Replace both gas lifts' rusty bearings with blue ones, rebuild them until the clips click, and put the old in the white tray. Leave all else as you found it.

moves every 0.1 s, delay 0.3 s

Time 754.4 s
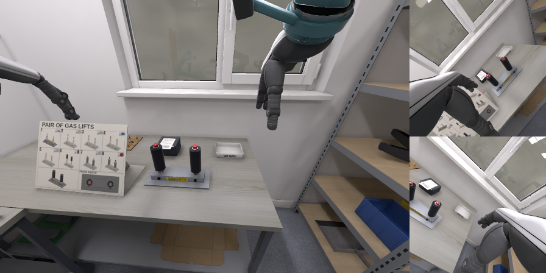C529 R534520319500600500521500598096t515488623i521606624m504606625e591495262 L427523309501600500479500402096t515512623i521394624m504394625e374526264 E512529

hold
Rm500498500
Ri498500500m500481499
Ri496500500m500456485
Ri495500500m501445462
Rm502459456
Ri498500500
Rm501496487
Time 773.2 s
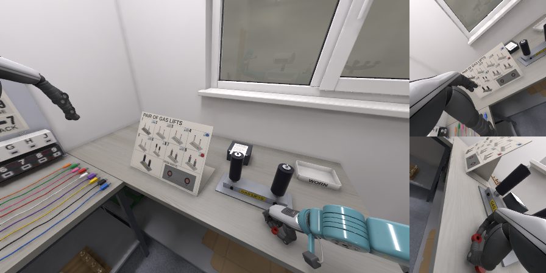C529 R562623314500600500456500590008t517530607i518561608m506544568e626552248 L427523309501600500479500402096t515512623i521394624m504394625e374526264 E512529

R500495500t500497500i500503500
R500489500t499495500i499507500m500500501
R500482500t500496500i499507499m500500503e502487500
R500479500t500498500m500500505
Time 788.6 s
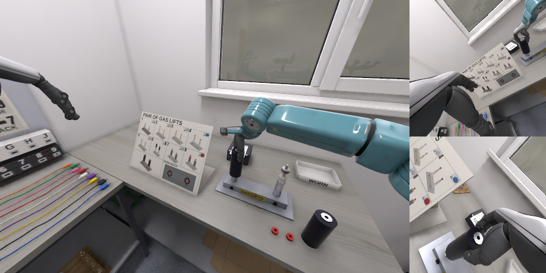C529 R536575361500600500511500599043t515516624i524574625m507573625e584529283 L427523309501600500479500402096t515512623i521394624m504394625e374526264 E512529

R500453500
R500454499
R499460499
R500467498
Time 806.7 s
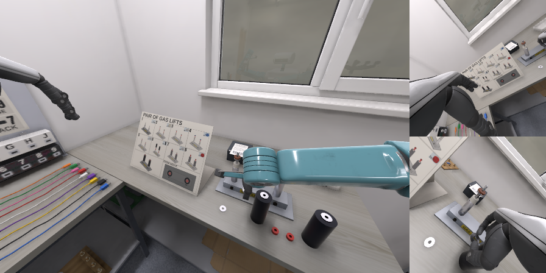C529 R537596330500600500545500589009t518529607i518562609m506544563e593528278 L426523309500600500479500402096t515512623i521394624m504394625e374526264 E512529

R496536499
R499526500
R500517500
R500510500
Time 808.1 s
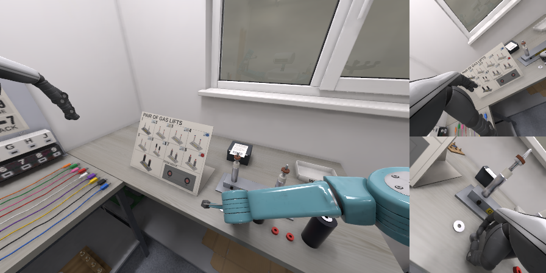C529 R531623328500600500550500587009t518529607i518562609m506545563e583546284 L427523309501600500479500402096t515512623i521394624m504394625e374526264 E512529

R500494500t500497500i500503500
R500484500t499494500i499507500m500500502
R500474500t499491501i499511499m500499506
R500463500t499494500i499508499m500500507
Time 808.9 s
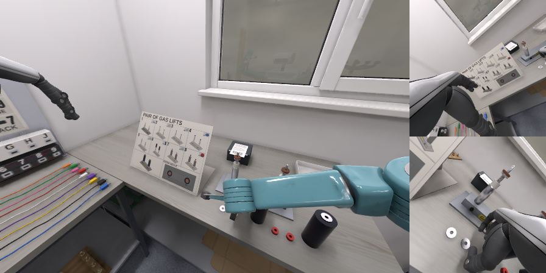C529 R532611328500600500550500587025t517519607i517574608m506543569e584540284 L426523309501600500479500402096t515512623i521394624m504394625e374526264 E512529

R518457486499498500500
R523463482499497500500
R525470481
R521483484500498500500
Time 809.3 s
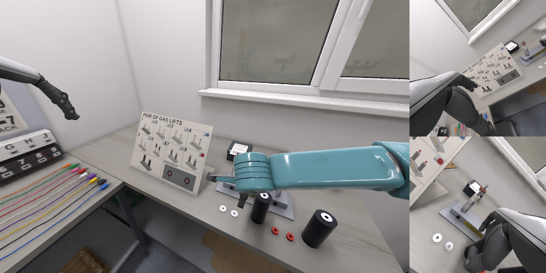C529 R536591324500600501548500588025t517519607i516574608m506543574e590529280 L427523309501600500479500402096t515512623i521394624m504394625e374526264 E512529

R515494489
R507500495
hold
R500500500
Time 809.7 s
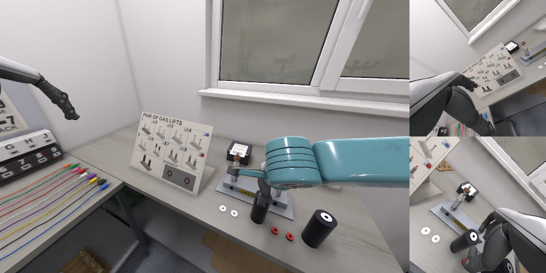C529 R545581317500600500545500589025t517519607i516574608m506543574e602522272 L426523309501600500479500402096t515512623i521394624m504394625e374526264 E512529

hold
hold
B504499500
B515497502
B530494505
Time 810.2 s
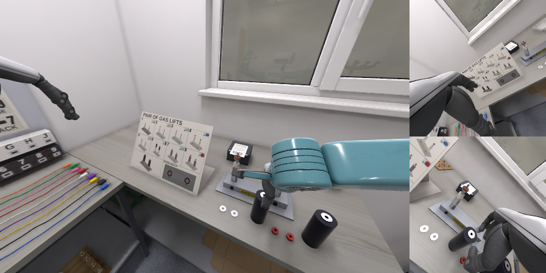C529 R546581317500600500545500589025t517519607i516574608m506543574e604522270 L426523309501600500479500402096t515512623i521394624m504394625e374526264 E512529

B544492508
B552491509
B553491509
B548492508
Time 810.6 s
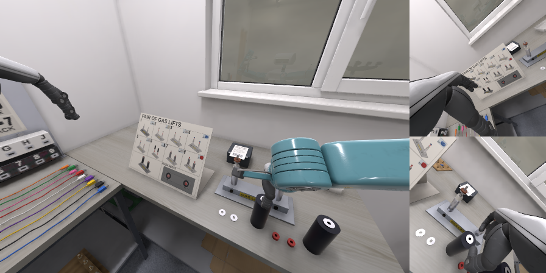C529 R546580317500600500545500589025t517519607i516574608m506543574e604522271 L427523309501600500479500402096t515512623i521394624m504394625e374526265 E512529

B537493507
B523496504
hold
hold
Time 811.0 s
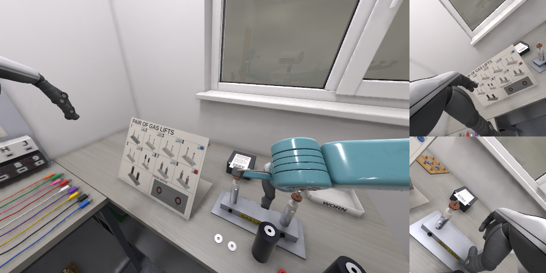C529 R546581316500600500545500589025t517519607i516574608m506543574e603522270 L426523309500600500479500402096t515512623i521394624m504394625e374526264 E512529

hold
hold
hold
hold
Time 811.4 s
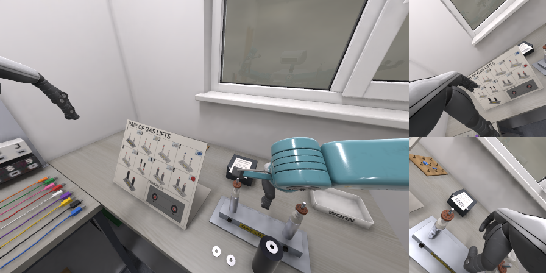C529 R546581317500600500545500589025t517519607i516574608m506543574e604522270 L427523309501600500479500402096t515512623i521394624m504394625e374526264 E512529

hold
hold
R508490496500499500500
R518480491
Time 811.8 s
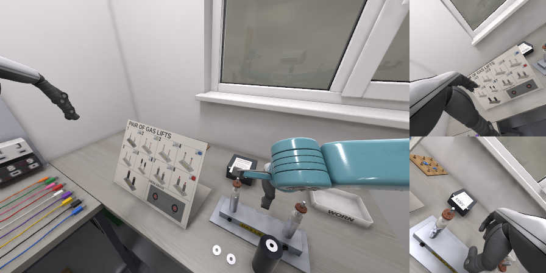C529 R546581317500600500545500589025t517519607i516574608m506543574e604522270 L426523309501600500479500402096t515512623i521394624m504394625e374526264 E512529

R533478484500497500500
R542484480500496500500
R540496480500496500500
R531506485
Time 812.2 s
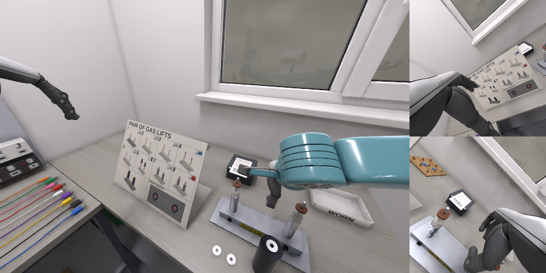C529 R549577315500600500544500590025t517519607i516574608m506543574e607520267 L427523309501600500479500402096t515512623i521394624m504394625e374526264 E512529

R517514492499499499500
R506518497
R500517500
R499514500
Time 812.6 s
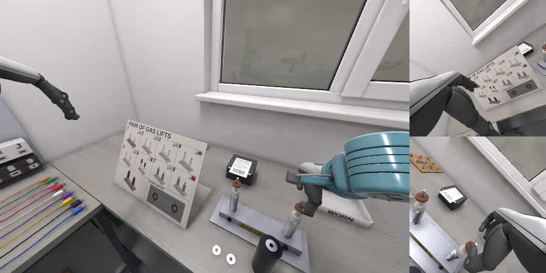C529 R565574307500600501540500592025t517519607i516574608m506543574e621523252 L426523309501600500479500402096t515512623i521394624m504394625e374526264 E512529

R500510500
R500507500
hold
hold
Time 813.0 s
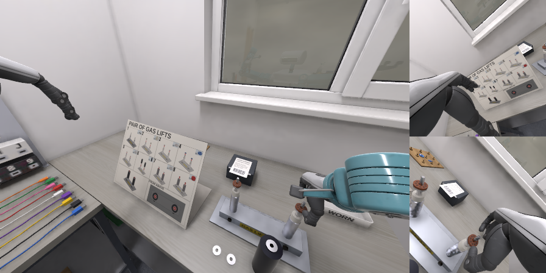C529 R566581307500600500539500592025t517519607i516574608m506543574e622526252 L426523309501600500479500402096t515512623i521394624m504394625e374526264 E512529

hold
hold
hold
R499500500
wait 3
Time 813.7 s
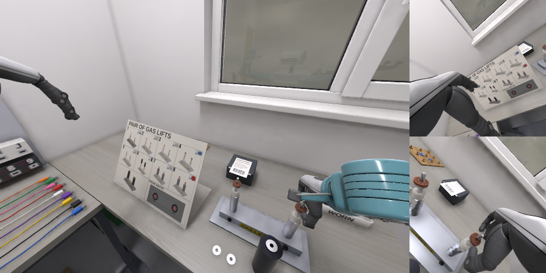C529 R566582307500600500540500592025t517519607i516574608m506543574e622527252 L427523309501600500479500402096t515512623i521394624m504394625e374526264 E512529

Rt500505500i500495500
hold
Ri500495500
Ri500495500
Rt501502500i501495500
Rt501502500i501495500
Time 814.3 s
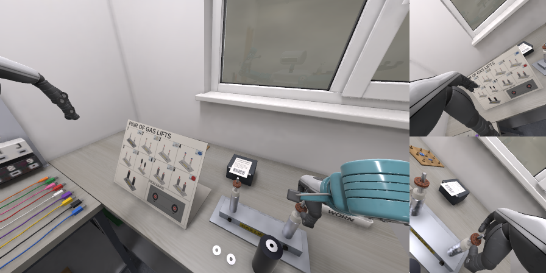C529 R566582307500600500540500592020t517522607i517571608m506543574e622527252 L427523309501600500479500402096t515512623i521394624m504394625e374526264 E512529

Rt501503500i501495500
Rt500503499i500495500
Rt500500499i500499499
Rt499502498i500497498m500500499
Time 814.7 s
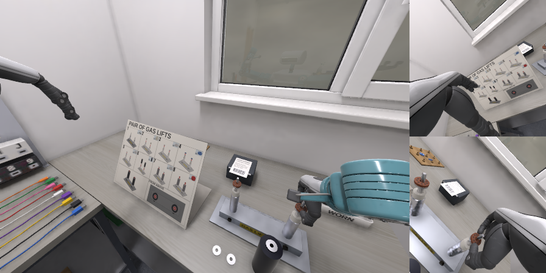C529 R566582307500600500540500592014t517525607i518565608m506543574e622527252 L426523309501600500479500402096t515512623i521394624m504394625e374526264 E512529

Rt500505498i501494497m500500497
Rt500508498i501492497
R500498500m500500497
R500495500t500508497i502490496m500500497
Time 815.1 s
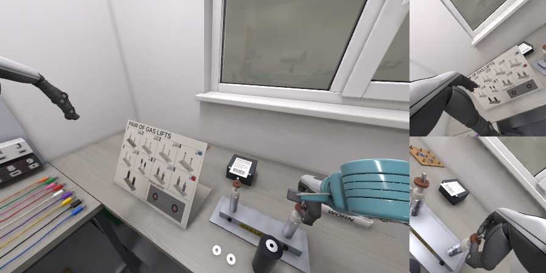C529 R566582307500600500540500592012t517526606i518563607m506543574e622527252 L427523309501600500479500402096t515512623i521394624m504394625e374526264 E512529

R500488500i502489495m500500497e500491497
R500479500t501509496m500500497
R500474500
R500473500m500500497
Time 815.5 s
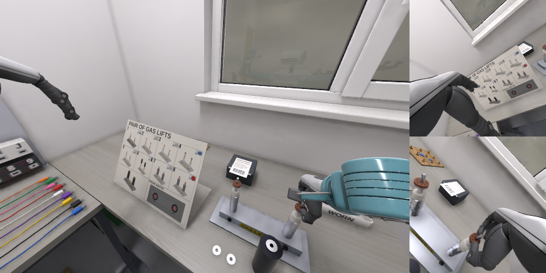C529 R566581307500600500540500592010t517528607i518563608m506543570e622526252 L426523309501600500479500402096t515512623i521394624m504394625e374526264 E512529

R503477502500502500500
R510486505500506500500t500508496m500500497
R519498509500511500500
R527509513500516500500
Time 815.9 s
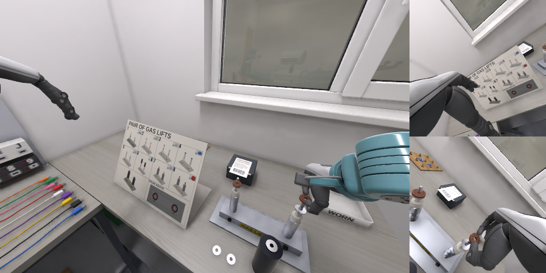C529 R566572307500600500540500592010t518528607i518563608m506543567e622521250 L426523309501600500479500402096t515512623i521394624m504394625e374526264 E512529

R532516516500519500500m500501499
R533520516500520500500
R533521516500520500500e500506503
R533520516500520500500e499508505
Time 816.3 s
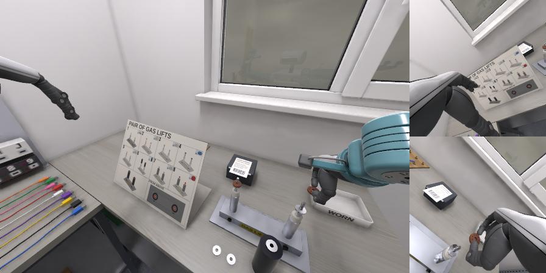C529 R573570310500600500552500585010t518528607i518563608m506543564e622521250 L427523309501600500479500402096t515512623i521394624m504394625e374526264 E512529

R532519517501520499500e499509506
R533521517501520499500e498509507
R533520516501520500500e497510508
R532520516500520500500e496511510
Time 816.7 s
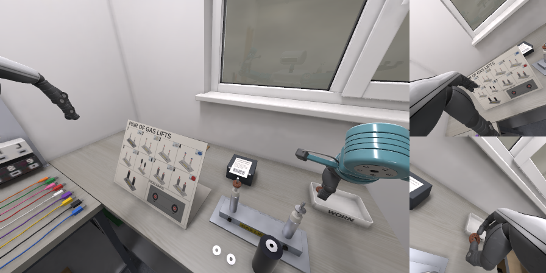C529 R587578317499600499575501567010t518528607i518563608m506544563e623525251 L426523309501600500479500402096t515512623i521394624m504394625e374526264 E512529

R532521516500520500500e494511512
R533520516500520499500e493510512
R533520516500519499500e491510514
R533520516500519499500
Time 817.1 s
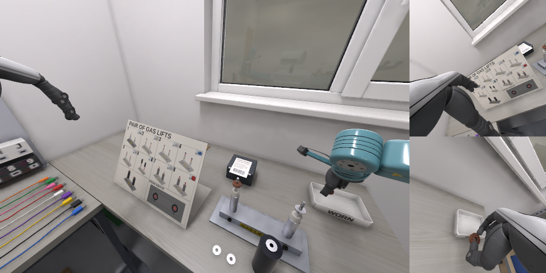C529 R601586324499600500591501542010t518528607i518563608m506544563e622529255 L426523309501600500479500402096t515512623i521394624m504394625e374526264 E512529

R532520517501520500500
R532520517501520500500
R532521516501520499500
R532523516500519499500
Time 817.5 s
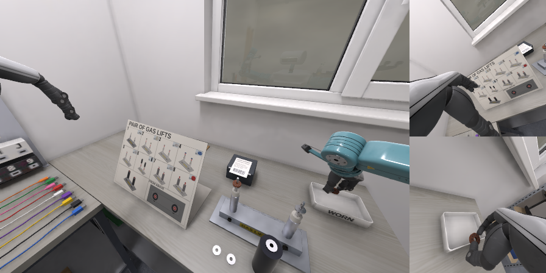C529 R615595330500600499599500515010t518528607i518563608m506544563e618534260 L426523309501600500479500402096t515512623i521394624m504394625e374526264 E512529

R526524514501516500500
R518524509501511500500
R510518505501505499500
R504509502500502499500t499508496m500501499
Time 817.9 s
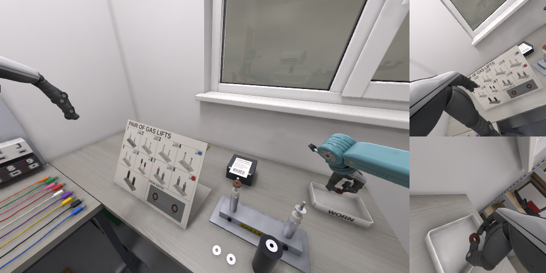C529 R628604337500600499599500486010t518528607i518563608m506544563e610541269 L426523309501600500479500402096t515512623i521394624m504394625e374526264 E512529

hold
hold
hold
R500507500
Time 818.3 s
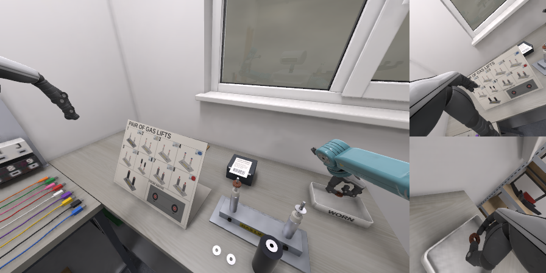C529 R633611340500600500597500476010t518528607i518563608m506545563e603547274 L426523309500600500479500402096t515512623i521394624m504394625e374526264 E512529

R500515500
R500520500
R500519501
R499515500
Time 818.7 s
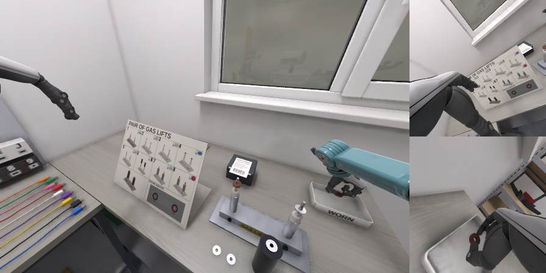C529 R633612340500600500597500475011t518528608i518563608m506545562e603548274 L427523309501600500479500402096t515512623i521394624m504394625e374526264 E512529

R500510500
R500505500
hold
hold
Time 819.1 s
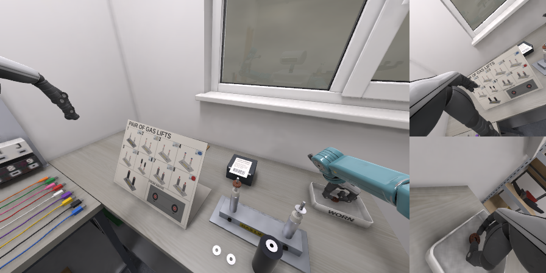C529 R633620340500600500597500475011t518528608i518563608m506545562e601552275 L426523309501600500479500402096t515512623i521394624m504394625e374526264 E512529

hold
R500501500t499504498i501495498
Rt501500500i500499500
Rt500499500i500501500
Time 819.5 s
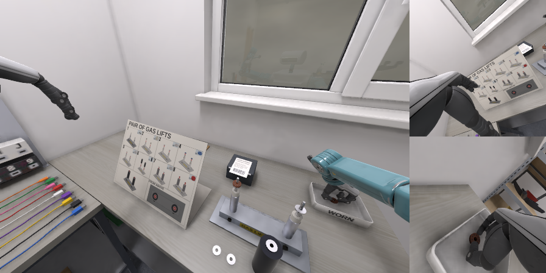C529 R633621340500600500597500476011t518528608i518563608m506545562e600553276 L426523309501600500479500402096t515512623i521394624m504394625e374526264 E512529

Rt500498500i500502500
R500496500t500497500i500503500
R500489500t499496500i499503500
R500480500t499492501i499509499m500499505
